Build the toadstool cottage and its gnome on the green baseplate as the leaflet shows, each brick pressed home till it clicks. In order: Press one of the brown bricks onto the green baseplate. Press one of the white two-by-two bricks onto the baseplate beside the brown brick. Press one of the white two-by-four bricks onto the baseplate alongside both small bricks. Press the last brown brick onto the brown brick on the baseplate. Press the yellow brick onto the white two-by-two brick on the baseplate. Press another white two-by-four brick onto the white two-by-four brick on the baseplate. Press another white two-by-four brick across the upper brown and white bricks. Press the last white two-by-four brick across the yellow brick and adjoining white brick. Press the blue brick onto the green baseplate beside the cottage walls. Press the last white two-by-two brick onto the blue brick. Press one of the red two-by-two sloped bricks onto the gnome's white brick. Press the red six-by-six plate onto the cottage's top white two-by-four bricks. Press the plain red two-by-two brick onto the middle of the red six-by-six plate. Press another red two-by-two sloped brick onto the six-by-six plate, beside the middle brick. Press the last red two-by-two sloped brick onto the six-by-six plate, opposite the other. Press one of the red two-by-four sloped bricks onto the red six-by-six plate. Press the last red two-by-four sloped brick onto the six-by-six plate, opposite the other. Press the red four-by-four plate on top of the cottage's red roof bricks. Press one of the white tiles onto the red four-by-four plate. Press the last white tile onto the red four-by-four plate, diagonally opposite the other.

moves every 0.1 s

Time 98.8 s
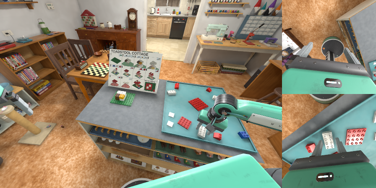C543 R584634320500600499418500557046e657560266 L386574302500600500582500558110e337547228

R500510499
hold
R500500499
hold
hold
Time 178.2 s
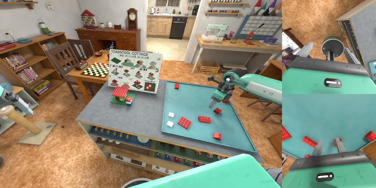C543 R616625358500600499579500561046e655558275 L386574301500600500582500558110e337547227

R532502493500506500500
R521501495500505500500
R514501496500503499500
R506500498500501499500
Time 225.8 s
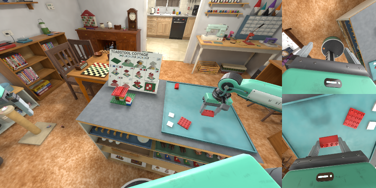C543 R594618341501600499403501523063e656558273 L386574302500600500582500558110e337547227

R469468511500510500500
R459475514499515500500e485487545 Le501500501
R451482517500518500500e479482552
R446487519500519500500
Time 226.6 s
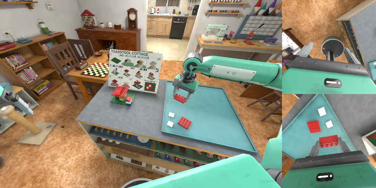C543 R553605357501600498426502567063e634546315 L387574301500600500582500558110e337546227

R441499520501519501500e451487545
R442499520500519500500
R442499521500520500500
R442500521501520501500
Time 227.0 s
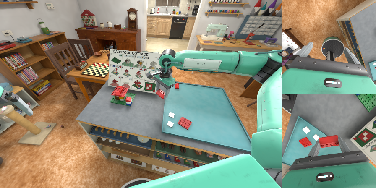C543 R528605366501600498448503585063e613541333 L387574301500600500582500558110e337546227

R441499521501520501500
R442498521501519501500
R441499521501519501500e439497522
R442500522501520500500e439497517
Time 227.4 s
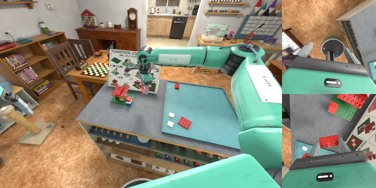C543 R502605376501600498475502597063e588540344 L387574301500600500582500558110e337546226

R442499522501520500500
R443499522501519501500
R443500522501519501500
R446503521501519501500
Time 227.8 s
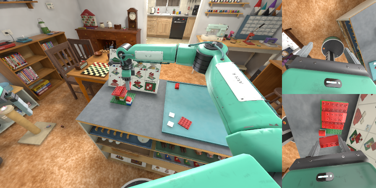C543 R477605386501600498504502600063e561540348 L387574301500600500582500558110e337546226

R449506520501517500500
R457509517501513500500
R466513513501509501500
R480516510
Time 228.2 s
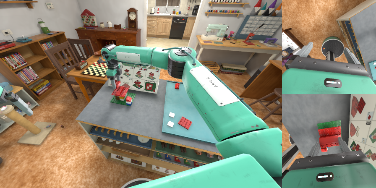C543 R458608393501600498524502597063e538545347 L387574301500600500582500558110e338546226

R492520506
R500520503501501500500
R502515501
R501508499
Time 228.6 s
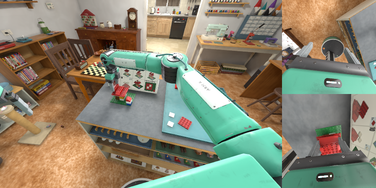C543 R455617394501600499525501597063e533550346 L387574301500600500582500558110e338546227

R501502499
hold
hold
hold
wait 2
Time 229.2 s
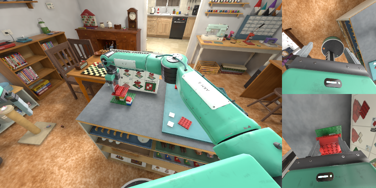C543 R455617394501600499525501597063e533550346 L387574301500600500582500558110e338546226

R503499499
hold
hold
R502498499
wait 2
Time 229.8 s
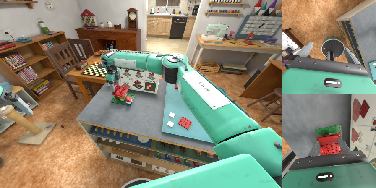C543 R455617394501600499525501597063e534550346 L387574301500600500582500558110e338546227

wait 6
R501501498
R502502497500499501500
R502503498
R502502498
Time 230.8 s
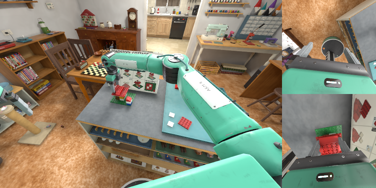C543 R455618394500600499524501597063e535551347 L387574301500600500582500558110e338546227

R501501497
R501500497
R501500499
R502500501
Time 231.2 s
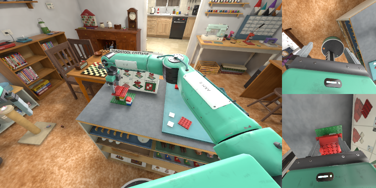C543 R455619394500600499524501597063e535551347 L387574301500600500582500558110e338546227

R502500502
R503500501
R502500498
R502501496
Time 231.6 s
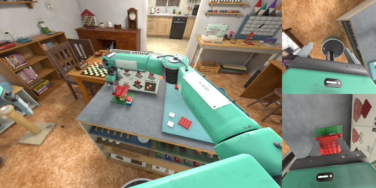C543 R456619394500600499525501597063e535551347 L387574301500600500582500558110e338546227

R501504497
R500508499
R500512499
R500515500
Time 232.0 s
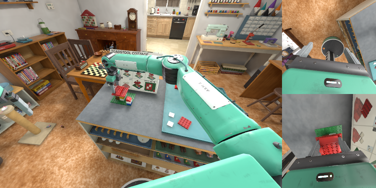C543 R455619395500600500524500597063e534552347 L387574301500600500582500558110e337546227

R500516500
R500514500499500499500
hold
hold
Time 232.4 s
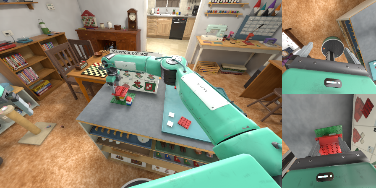C543 R455620395501600499524501597063e533553347 L387574302500600500582500558110e337546228

R501510499
R501506499
R501503499
R501500499
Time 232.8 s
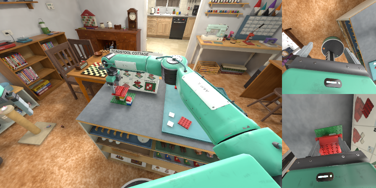C543 R455620394501600499524501597063e534552347 L387574302500600500582500558110e337546227

R501499499
R501499498500500500512
hold
hold
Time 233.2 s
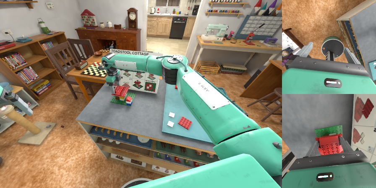C543 R455620394501600499525501597075e534552346 L387574301500600500582500558110e338546227

R502499499
R502498499
R502492499
R502484499
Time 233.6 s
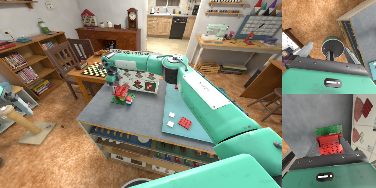C543 R456618394501600499525501597075e535551346 L387574301500600500582500558110e338546226

R504477499
R509474499
R524476499
R540480499e538483505
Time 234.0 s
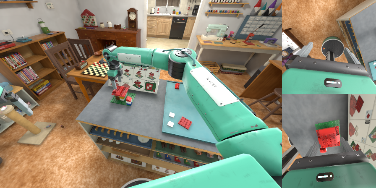C543 R463608394501600499525501597075e540546347 L387574301500600500582500558110e338546227

R554485500
R561491499500501500500
R564496499
R565498499500501500503
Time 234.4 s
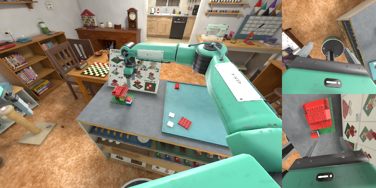C543 R487605393501600500526500597075e565540348 L387574301500600500582500558110e337546226

R564499499
R565500499499501500500
R565500499499501500500
R565500499e550501484
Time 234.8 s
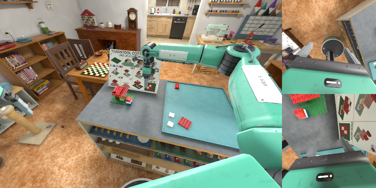C543 R514605393500600499527501596078e589541344 L387574301500600500582500558110e337546226

R565499499500501500500e548499481
R565499499500502500500
R564500499
R563501501
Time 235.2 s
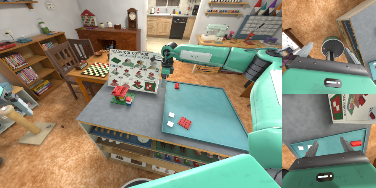C543 R541605393500600499528501596078e610541334 L387574301500600500582500558110e337546226

R560503505500501499500
R555507510
R548511516500501500500e514505490
R541514521
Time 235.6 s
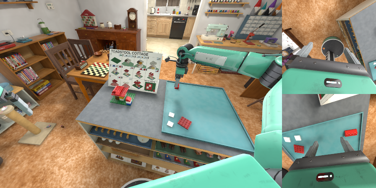C543 R564609398500600499530501596078e621544327 L387574301500600500582500558110e337546227

R534518527500501500500
R527522532
R520524536500501500500
R514524536
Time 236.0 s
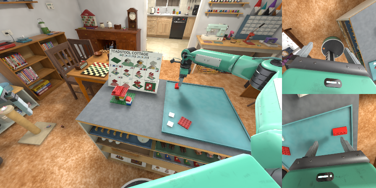C543 R575619412500600498531502595078e618549330 L387574301500600500582500558110e337546227

R507520530501501499500
R503516524501501499500
R501510516501501500500
R500506509
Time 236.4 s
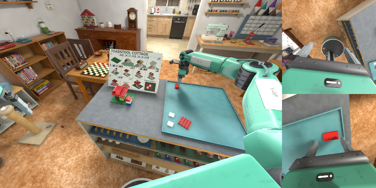C543 R577625422500600498532502595078e609553336 L387574301500600500582500558110e337546226

R501502504
hold
hold
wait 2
R499499499
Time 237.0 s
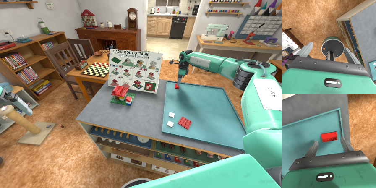C543 R577626422500600499532501595078e608554337 L387574301500600500582500558110e337546226

hold
R499499499
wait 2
R500499499
R500500499
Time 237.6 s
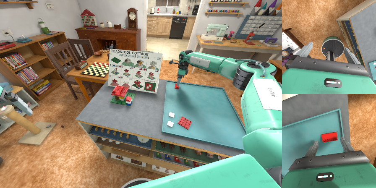C543 R576626422500600499532501595078e608554337 L387574301500600500582500558110e337546226

R501505499
R502511499
R501517499
R501520499
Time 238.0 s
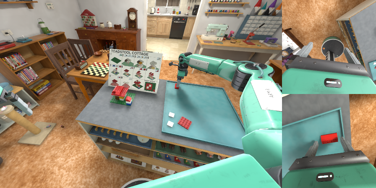C543 R577630423500600499532501595078e607556337 L387574301500600500582500558110e337546226

R500517499
R500510499
R500504499
hold
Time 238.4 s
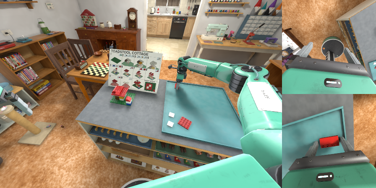C543 R577636423500600499532501595078e607559337 L387574301500600500582500558110e337546226

hold
hold
R501498499500500499460
R501498499500500499460
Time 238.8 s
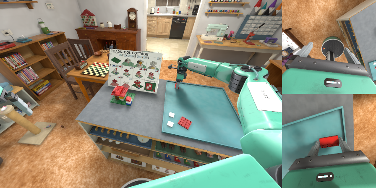C543 R577636423501600499532501595063e607559338 L387574301500600500582500558110e337546226

R500499499500500500460
R500499499500500500490
R500496499500500500490
R500491499500500500490
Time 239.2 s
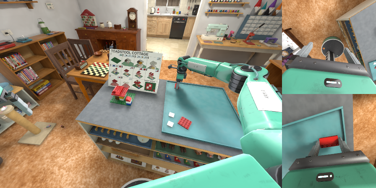C543 R577635423501600499532501595063e606558338 L387574301500600500582500558110e337546226

R501482498
R501470498
R499460497500502500500e502480497
R498453495500506500500
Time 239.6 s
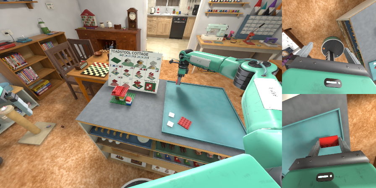C543 R577622422501600499534501594063e608553336 L387574301500600500582500558110e337546226

R496453491500513500500
R495460487500521500500
R493469482500528500500
R490480478500533500500
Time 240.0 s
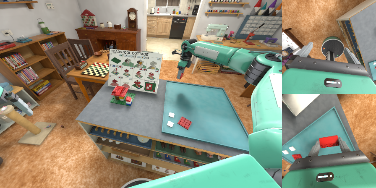C543 R574606416501600499564500577063e613545333 L387574301500600500582500558110e337546226

R483490475500536500500
R475496472499537501500e505492495
R465499473499537501500
R456499477500537500500
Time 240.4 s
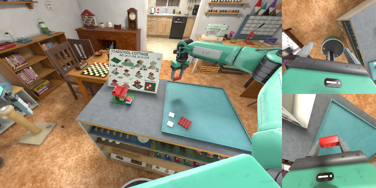C543 R561605406500600499595500532063e615541330 L387574301500600500582500558110e337546227

R450499480500538500500
R448499484500538500500
R447499486499537500500
R447499488500537501500e468492516
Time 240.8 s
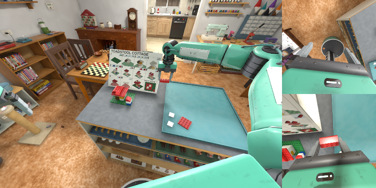C543 R539605400501600499597499477063e607539336 L387574301500600500582500558110e337546226

R447499489500538501500
R447499490500538500500
R447500490500537500500
R446499490500537500500
